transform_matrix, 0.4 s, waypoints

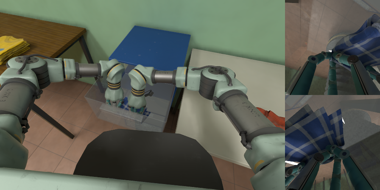R 409 72 702, -31 8 -95, -93 -24 28, 8, tips 0 4 145, 5 -14 144, 15 8 137. L 438 188 700, -31 8 -95, 63 -73 -27, 1, tips 0 8 146, 7 -5 146, -8 -4 145. Base. Camera 100 8 1308, 60 5 -80, 9 -100 0
right matrix: 0.201 -0.930 -0.308 0.409 -0.968 -0.237 0.084 0.072 -0.152 0.281 -0.948 0.702; gripper: 0.008; thumb: 0.000 0.004 0.145; index: 0.005 -0.014 0.144; middle: 0.015 0.008 0.137
left matrix: 0.708 0.633 -0.313 0.438 0.683 -0.726 0.077 0.188 -0.179 -0.269 -0.946 0.700; gripper: 0.001; thumb: 0.000 0.008 0.146; index: 0.007 -0.005 0.146; middle: -0.008 -0.004 0.145
base: 0.000 0.000 0.000

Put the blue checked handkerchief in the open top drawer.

right matrix: 0.045 -0.954 -0.296 0.399 -0.995 -0.070 0.074 0.073 -0.092 0.291 -0.952 0.699; gripper: 0.047; thumb: 0.000 0.026 0.127; index: -0.032 -0.019 0.113; middle: 0.027 -0.016 0.120
left matrix: 0.707 0.634 -0.313 0.436 0.685 -0.724 0.081 0.190 -0.175 -0.272 -0.946 0.699; gripper: 0.033; thumb: 0.000 -0.019 0.127; index: -0.025 0.015 0.116; middle: 0.023 0.013 0.118
